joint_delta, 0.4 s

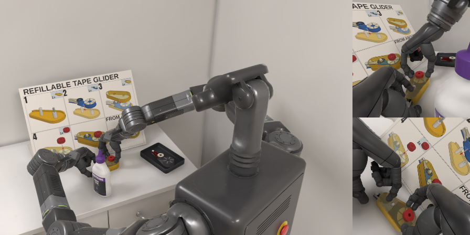R joints 97 28 -107 88 -120 58 -111, 587 -95 38, -1 0 -100, 100 8 -1, 35, tips 15 22 124, 24 71 125, 6 72 126, -10 40 64, -21 38 57. L joints 58 10 -36 53 89 -69 -30, 578 -17 30, -28 -51 -81, -59 76 -28, 19, tips 15 -23 124, 15 -70 126, 6 -44 74, -10 -40 66, -21 -39 60. Torso joints 311. Camera -331 612 894, 56 -65 -51, -73 -68 5

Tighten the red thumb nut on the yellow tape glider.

R513538475454727319055493t500504500i500495500m500494499r500500501l500501502 L500499495495495498502499t500500500i499503500m499500500r500500500l500500500 T499
